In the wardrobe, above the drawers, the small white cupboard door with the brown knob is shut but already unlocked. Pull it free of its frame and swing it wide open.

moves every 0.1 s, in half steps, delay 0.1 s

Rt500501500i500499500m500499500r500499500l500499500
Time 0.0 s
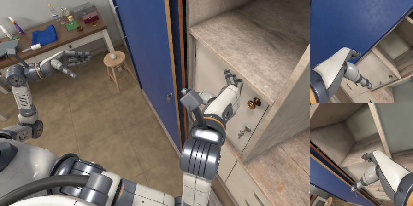C552 R521591334474536590595490531096t515488623i521606624m504606625r487607622l472604602e501643266 L415608385595524479479499402096t515512623i521394624m504394625r487393622l472396602e341658351

R503506501501502497500t500512501i500488501m500488500r500488500l500491505
R509514501502504493500t500511501i500487501l500492504
R518526502503510484500t500515501i500487501m500488500r500489500
R527540504505516477500t500511500i500490500m500488500r500489500l501490504
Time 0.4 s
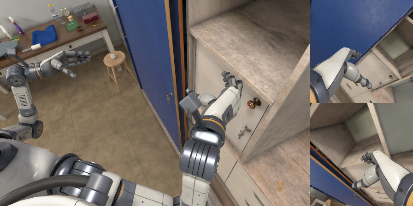C552 R522593334478536591595486528081t515498624i521594625m504596625r488596622l472596607e500645266 L415608385595524480479499402096t515512623i521394624m504394625r487393622l472396602e341658351

R531550504506518473500t500507501i500497500m500498500r500493500l500495502
R533554504505520471500t501521499i500489500m500494500r500494500l500495501
R531554504505520471500t500507500i500498500m500498500
R531552504506520473500t501519497i500490499m500493499r500498500l500499500
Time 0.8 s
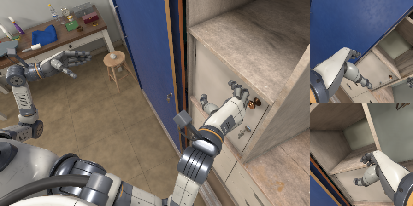C552 R530604335499534594593465514057t515514625i521584626m504588625r488587622l473588609e489658267 L415608385595524480479499402096t515512623i521394624m504394625r487393622l472396602e341658351

R530552507506522473500t499491500i500503500m500498500
R530552507505522471500i500503500
R528550508505522471500
R528548508506522473500
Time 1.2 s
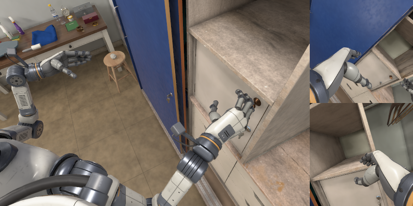C552 R537615337521528594584446498058t515511625i521584626m504585625r488586622l472588609e474669269 L415608385595524480479499402096t515512623i521394624m504394625r487393622l472396602e341658351

R526550508506524473500
R522548509504524473500
R520546510504524473500
R520544510504526473500
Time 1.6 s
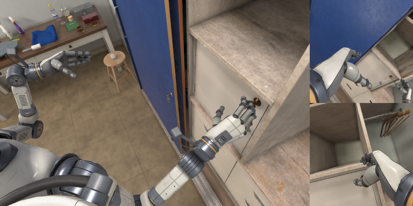C552 R544625339542518589569430481062t514509625i521585626m504585625r488586622l472588609e460674273 L415608385595524480479499402096t515512623i521394624m504394625r487393622l472396602e341658351

R519544513504528475500
R518540515502528476500
R518540515502528476500
R515538514503526478500
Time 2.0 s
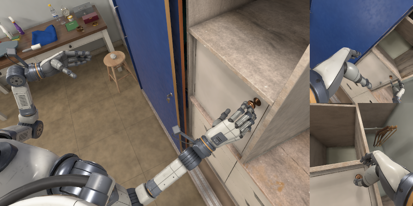C552 R549634341562506578549419467062t514509625i521585626m504585625r488586622l472588609e454675279 L415608385595524480479499402096t515512623i521394624m504394625r487393622l472396602e341658351

R516538516503528478500
R516536518502528480500
R514528516501522485500
R510518511503516489500
